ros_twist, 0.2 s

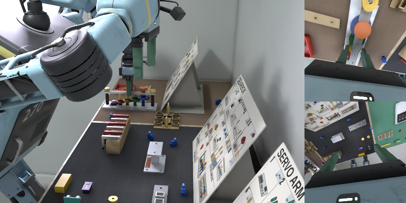R 430 -43 372, 0 0 -100, 0 -100 0, 110. L 188 595 77, -1 0 -100, 14 -99 0, 37. Base. Camera 650 -871 600, -22 91 -35, 97 24 0

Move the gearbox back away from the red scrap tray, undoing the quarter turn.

right_twist: {linear: {x: 0.000, y: 0.000, z: 0.000}, angular: {x: 0.00, y: 0.00, z: 0.00}}
right_gripper: {position: 0.110}
left_twist: {linear: {x: 0.000, y: 0.000, z: 0.000}, angular: {x: 0.00, y: 0.00, z: 0.00}}
left_gripper: {position: 0.011}
cmd_vel: {linear: {x: 0.000, y: 0.000}, angular: {z: 0.00}}
